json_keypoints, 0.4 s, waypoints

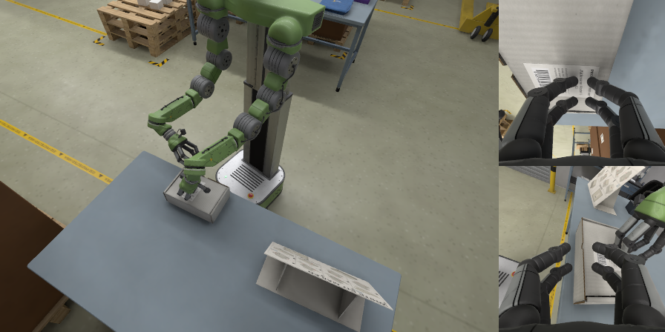R 493 44 942, -5 88 -46, 90 24 36, 32, tips 19 -24 146, 18 24 146, -18 24 147, -18 -24 146. L 618 138 910, 8 -30 -95, 97 26 -1, 12, tips 18 15 146, 18 -13 147, -18 -14 146, -18 14 147. Base. Camera 918 740 1959, -46 -38 -80, -66 75 2
{"right": {"points": [498.0, -62.2, 998.1, 469.2, 37.8, 933.0, 515.8, 50.0, 951.6], "thumb": [18.5, -24.0, 146.5], "index": [18.4, 23.6, 146.2], "middle": [-18.4, 23.7, 146.6], "ring": [-18.4, -24.0, 146.3]}, "left": {"points": [608.5, 174.1, 1024.6, 633.2, 142.3, 910.4, 602.0, 133.8, 910.6], "thumb": [18.2, 14.9, 146.3], "index": [18.4, -13.4, 146.7], "middle": [-18.4, -13.7, 146.4], "ring": [-18.4, 13.6, 146.6]}, "base": [0.0, 0.0, 0.000]}

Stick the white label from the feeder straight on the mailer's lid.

{"right": {"points": [524.4, -106.7, 1020.9, 480.8, -10.8, 958.0, 529.8, 2.4, 964.9], "thumb": [18.5, -23.7, 146.2], "index": [18.4, 23.7, 146.1], "middle": [-18.4, 24.5, 146.9], "ring": [-18.4, -24.2, 146.3]}, "left": {"points": [605.0, 140.7, 1024.4, 620.4, 138.7, 904.3, 589.3, 130.2, 904.8], "thumb": [18.2, 14.6, 146.4], "index": [18.4, -13.6, 146.5], "middle": [-18.4, -13.9, 146.2], "ring": [-18.4, 13.7, 146.3]}, "base": [0.0, 0.2, 0.000]}
